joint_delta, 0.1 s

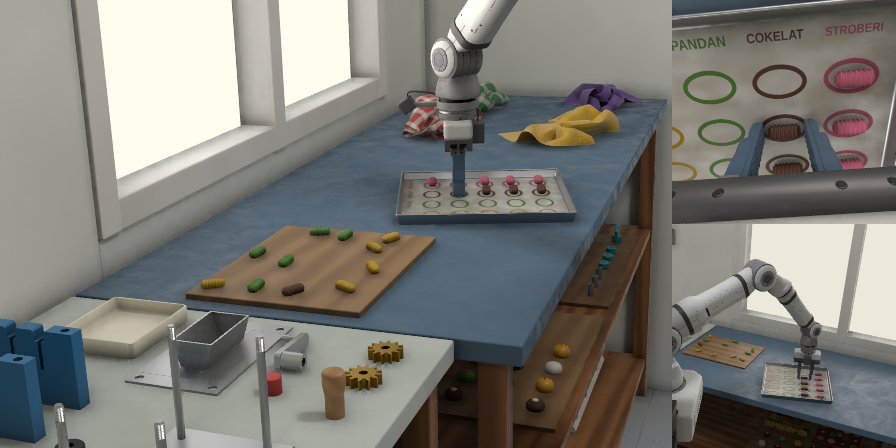R joints 57 59 78 0 43 -51, 412 -535 18, 0 0 -100, -9 -100 0, 41. Torso joints 543. Base. Camera 609 1238 490, 1 -96 -29, -100 0 -5

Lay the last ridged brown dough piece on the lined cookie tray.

R500494502500504500500 B500500500
